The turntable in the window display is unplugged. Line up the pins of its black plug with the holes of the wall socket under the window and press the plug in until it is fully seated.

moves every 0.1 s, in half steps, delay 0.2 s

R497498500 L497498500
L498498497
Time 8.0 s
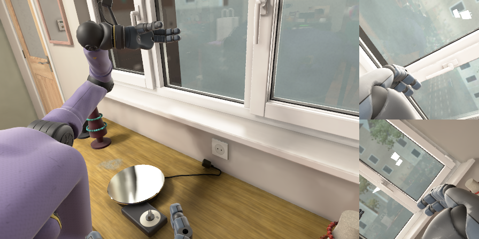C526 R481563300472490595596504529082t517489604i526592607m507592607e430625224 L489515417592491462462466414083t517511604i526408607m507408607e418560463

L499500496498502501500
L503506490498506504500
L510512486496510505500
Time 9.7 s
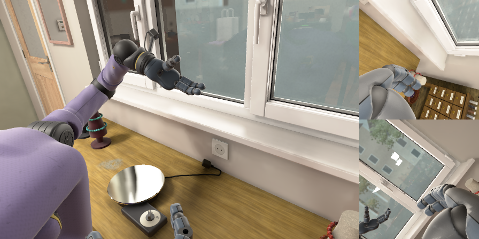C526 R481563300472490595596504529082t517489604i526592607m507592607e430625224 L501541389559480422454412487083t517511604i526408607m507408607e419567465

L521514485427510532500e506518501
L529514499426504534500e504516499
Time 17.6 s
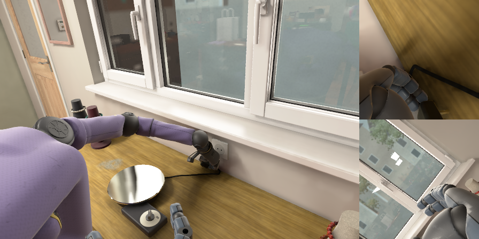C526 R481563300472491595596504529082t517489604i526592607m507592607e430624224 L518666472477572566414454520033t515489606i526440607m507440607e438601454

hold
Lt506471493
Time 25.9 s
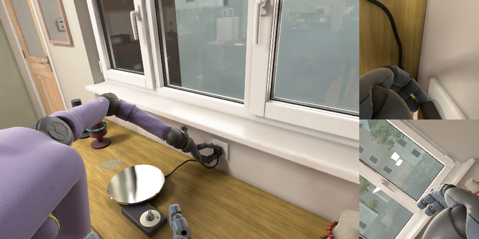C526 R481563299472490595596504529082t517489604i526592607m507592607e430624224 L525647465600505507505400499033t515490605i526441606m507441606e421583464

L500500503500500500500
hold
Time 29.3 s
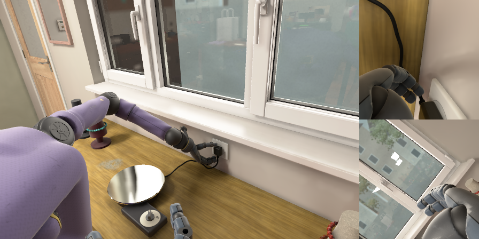C526 R481563300472491595596504529082t517489604i526592607m507592607e430624224 L525647465600505507505400500058t516498605i526424607m507424607e420582465

L470492485
L460486479498500501500
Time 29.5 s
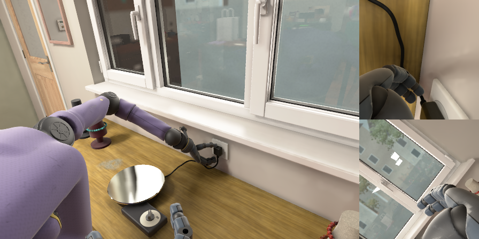C526 R481563300472491595596504529082t517489604i526592607m507592607e430624224 L524647464600506507506400499057t516497605i526424607m507424607e420581465

L452480471495500503500
L447474464493500505500
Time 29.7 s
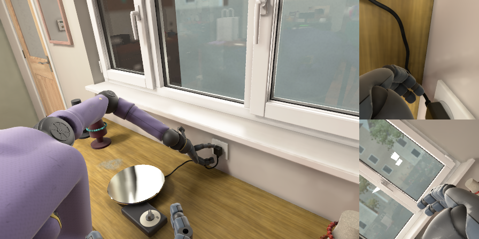C526 R481563300472491595596504529082t517489604i526592607m507592607e430624224 L520646462600506507506400499057t516497605i526424607m507424607e418578466

L445470458493500507500
L451470459493500507500
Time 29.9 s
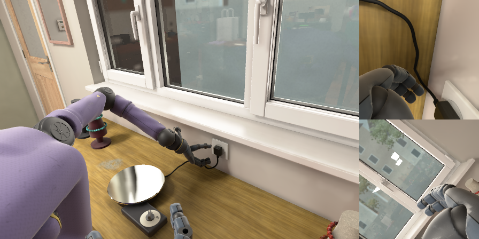C526 R481563300472491595596504529082t517489604i526592607m507592607e430624224 L515644459599507507507400501057t516497605i526424607m507424607e415573466

L457474464492500506500
L469482473493500505500
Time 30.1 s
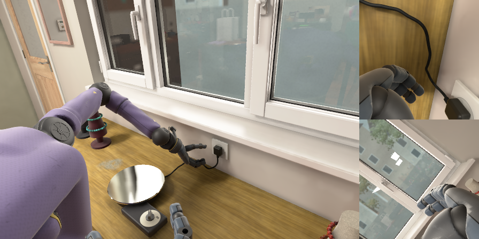C526 R481563300472490595596504529082t517489604i526592607m507592607e430624224 L510641454599511506510401504057t516497605i526424607m507424607e412569466

L480486482
L491492491498500501500
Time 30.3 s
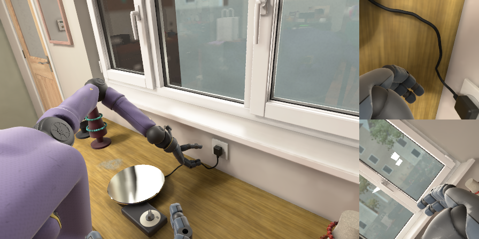C526 R481563300472490595596504529082t517489604i526592607m507592607e430624224 L506639451599513506512401507057t516497605i526424607m507424607e410566466

hold
hold
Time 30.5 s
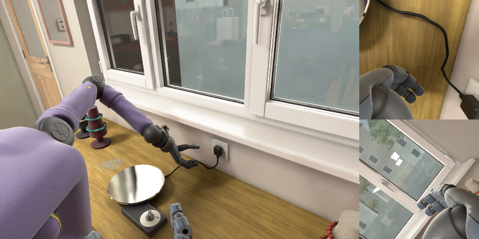C526 R481563300472490595596504529082t517489604i526592607m507592607e430624224 L504638449599514506513401508057t516497605i526424607m507424607e409565466

hold
L496496498
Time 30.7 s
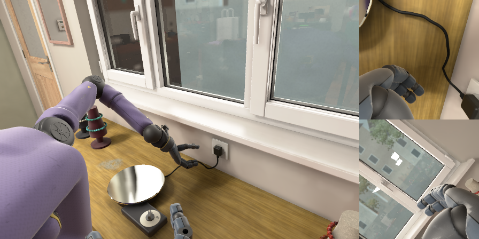C526 R481563300472490595596504529082t517489604i526592607m507592607e430624224 L504638449599514506513401508057t516497605i526424607m507424607e409565466

hold
hold
hold
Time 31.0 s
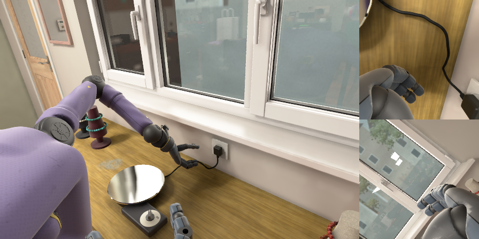C526 R481563300472490595596504529082t517489604i526592607m507592607e430624224 L504638449599514506513401508057t516497605i526424607m507424607e409565466

hold
hold
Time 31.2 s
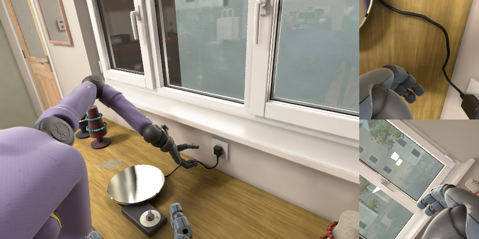C526 R481563300472491595596504529082t517489604i526592607m507592607e430624224 L504638449599514506513401508057t516497605i526424607m507424607e409565466

hold
hold
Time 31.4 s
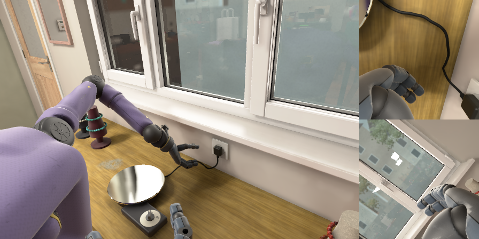C526 R481563300472491595596504529082t517489604i526592607m507592607e430624224 L504638449599514506513401508057t516497605i526424607m507424607e409565466

hold
hold
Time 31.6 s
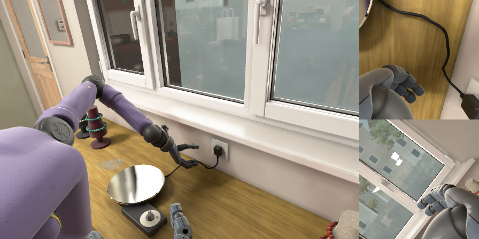C526 R481563300472491595596504529082t517489604i526592607m507592607e430624224 L504638449599514506513401508057t516497605i526424607m507424607e409565466

done
